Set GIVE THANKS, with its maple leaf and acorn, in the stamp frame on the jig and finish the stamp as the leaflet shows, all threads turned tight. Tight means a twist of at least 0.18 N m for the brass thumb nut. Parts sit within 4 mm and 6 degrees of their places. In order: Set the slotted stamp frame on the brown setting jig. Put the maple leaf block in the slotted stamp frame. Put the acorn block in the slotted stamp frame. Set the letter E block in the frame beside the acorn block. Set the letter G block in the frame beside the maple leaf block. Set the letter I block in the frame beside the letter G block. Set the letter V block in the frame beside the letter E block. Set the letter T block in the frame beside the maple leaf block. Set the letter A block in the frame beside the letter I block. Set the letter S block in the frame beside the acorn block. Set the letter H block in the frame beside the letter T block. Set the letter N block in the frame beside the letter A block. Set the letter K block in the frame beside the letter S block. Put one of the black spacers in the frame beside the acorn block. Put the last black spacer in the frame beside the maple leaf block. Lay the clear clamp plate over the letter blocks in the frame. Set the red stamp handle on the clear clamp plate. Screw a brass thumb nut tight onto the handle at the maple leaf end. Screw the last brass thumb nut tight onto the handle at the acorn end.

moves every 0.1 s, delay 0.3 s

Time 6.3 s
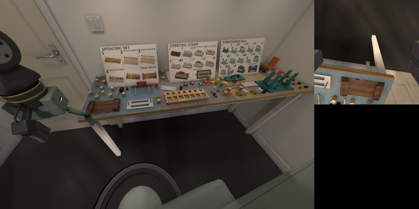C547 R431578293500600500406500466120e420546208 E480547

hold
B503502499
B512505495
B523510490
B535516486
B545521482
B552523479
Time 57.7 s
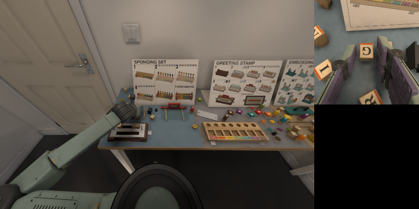C546 R468627363505570572600500493030e410591248 E500546

R498494503484528524500
R499498501481535526500
R499499501480538525500e511463535
R498500502479540521500
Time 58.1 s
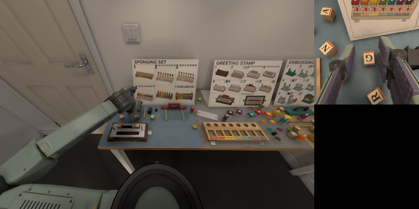C546 R468619364505576565597511480035e410577252 E500546

R498500502479541518500
R499499502479543515500
R499500502479543511500
R498500501482537507500
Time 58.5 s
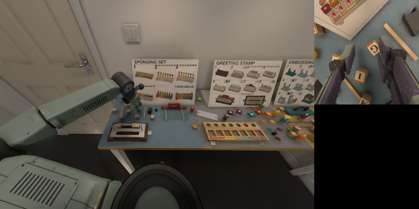C546 R467618365503592538565527429035e414560267 E500546

R498500501486528504500
R499500501492517502500
hold
hold
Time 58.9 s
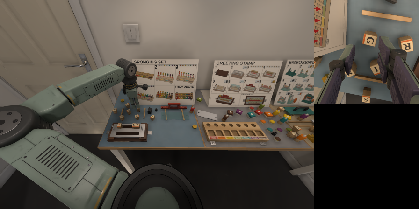C546 R467618365501600508508508401035e420557282 E500546

R503506500
R506513500500499500500
R505516500
R503514499
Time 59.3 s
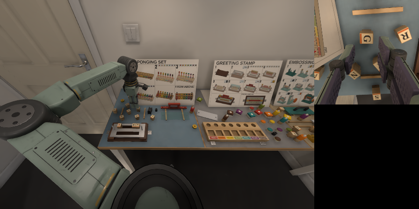C546 R466618366500600500493500400035e422557286 E500546

R501513499
R500511500
R500507500
hold
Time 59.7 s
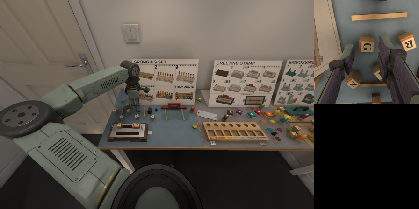C546 R468624365500600500493500400035e422560287 E500546

R500500500
hold
R500500500500500500484
R500500500
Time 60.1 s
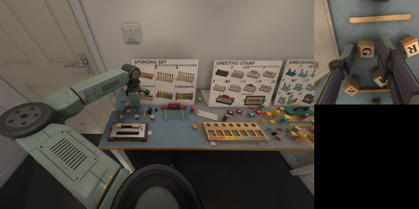C546 R468627365500600500494500400035e422561288 E500546

hold
hold
hold
hold
R500498500500500500495
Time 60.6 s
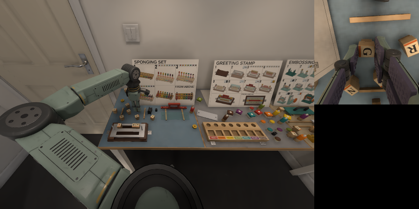C546 R468627365500600500494501400023e422561288 E500546

R500486500
R500472500
R498460498
R498456495499499500500
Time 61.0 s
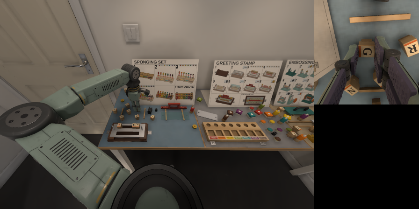C546 R468627365500600500493500400023e422561288 E500546

R497467492499494500500
R497481491500487500500
R496490490500473500500
R495493489499461500500e499489488
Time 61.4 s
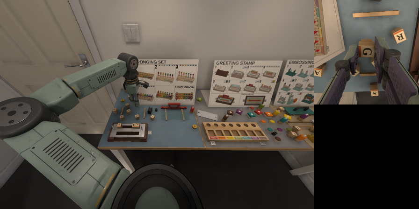C546 R468612364500600501494501400023e423554286 E500546

R494495487499453500500e495500488
R493497484500449500500e494499484
R492498482500449500500e492504483
R492499481500449500500e493501481
